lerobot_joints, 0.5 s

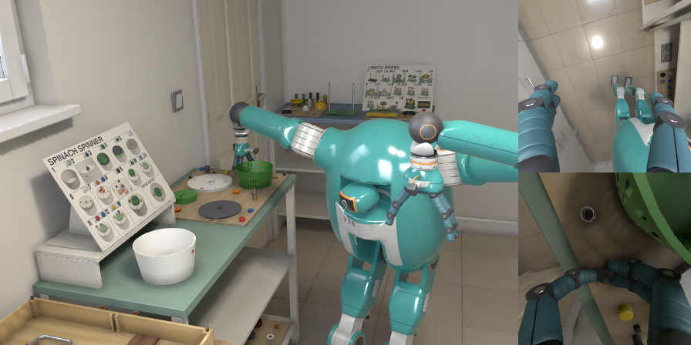R joints 134 118 98 59 60 67 32, -202 -734 9, -2 0 -100, 100 7 -2, 14, tips 0 -17 129, 12 12 130, -12 15 130. L joints 109 87 -57 117 -64 105 -28, 390 260 234, 0 0 -100, 0 -100 0, 126, tips 0 75 145, 12 -74 147, -12 -74 147. Torso joints 433. Base. Camera 1492 643 775, -75 -57 -33, -59 80 -5
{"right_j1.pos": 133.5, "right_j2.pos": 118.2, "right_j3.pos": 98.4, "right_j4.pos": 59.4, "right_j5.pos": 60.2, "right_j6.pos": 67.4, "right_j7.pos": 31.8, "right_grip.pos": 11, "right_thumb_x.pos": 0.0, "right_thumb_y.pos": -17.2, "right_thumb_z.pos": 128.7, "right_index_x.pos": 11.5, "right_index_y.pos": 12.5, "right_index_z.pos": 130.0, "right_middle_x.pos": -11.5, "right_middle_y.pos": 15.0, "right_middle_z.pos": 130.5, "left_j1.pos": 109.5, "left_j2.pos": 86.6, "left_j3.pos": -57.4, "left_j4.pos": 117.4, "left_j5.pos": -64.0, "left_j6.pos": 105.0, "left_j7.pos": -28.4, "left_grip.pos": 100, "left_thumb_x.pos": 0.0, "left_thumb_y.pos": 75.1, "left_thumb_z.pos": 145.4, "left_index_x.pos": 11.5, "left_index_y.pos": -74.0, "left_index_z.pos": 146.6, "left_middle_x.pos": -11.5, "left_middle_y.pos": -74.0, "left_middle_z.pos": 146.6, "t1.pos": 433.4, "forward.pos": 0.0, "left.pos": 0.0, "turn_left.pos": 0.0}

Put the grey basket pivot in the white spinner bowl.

{"right_j1.pos": 132.7, "right_j2.pos": 115.8, "right_j3.pos": 98.1, "right_j4.pos": 60.6, "right_j5.pos": 60.8, "right_j6.pos": 68.8, "right_j7.pos": 31.9, "right_grip.pos": 0, "right_thumb_x.pos": 0.0, "right_thumb_y.pos": -12.1, "right_thumb_z.pos": 126.9, "right_index_x.pos": 11.5, "right_index_y.pos": 8.4, "right_index_z.pos": 129.1, "right_middle_x.pos": -11.5, "right_middle_y.pos": 9.0, "right_middle_z.pos": 128.5, "left_j1.pos": 109.5, "left_j2.pos": 86.6, "left_j3.pos": -57.4, "left_j4.pos": 117.3, "left_j5.pos": -64.0, "left_j6.pos": 105.0, "left_j7.pos": -28.5, "left_grip.pos": 100, "left_thumb_x.pos": 0.0, "left_thumb_y.pos": 75.1, "left_thumb_z.pos": 145.5, "left_index_x.pos": 11.5, "left_index_y.pos": -74.0, "left_index_z.pos": 146.6, "left_middle_x.pos": -11.5, "left_middle_y.pos": -74.0, "left_middle_z.pos": 146.6, "t1.pos": 433.4, "forward.pos": 0.2, "left.pos": 0.0, "turn_left.pos": 0.0}
